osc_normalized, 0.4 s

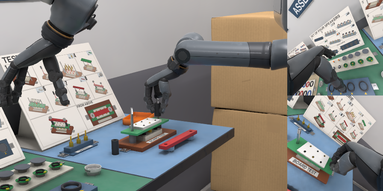R 443 -520 84, 0 0 -100, 94 -34 0, 12, tips 17 33 123, 25 61 124, 6 61 124, -13 40 60. L 606 -30 217, 0 0 -100, -100 1 0, 96, tips 17 13 122, 29 -106 123, 6 -107 125, -18 -107 121. Camera 181 862 419, 21 -96 -20, -98 -21 -3

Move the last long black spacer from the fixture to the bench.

[-0.003, -0.007, 0.348, 0.000, 0.000, 0.000, 1.00, 0.000, 0.000, 0.000, 0.000, 0.000, 0.000, 0.000, 0.000, 0.000, 0.000, 0.006, -0.004, 0.000, 0.000, 0.000, 0.000, 0.000, 0.000, -1.00, 0.000, 0.000, 0.000, 0.000, 0.000, 0.000, 0.000, 0.000, 0.000, 0.000, 0.000, 0.000]
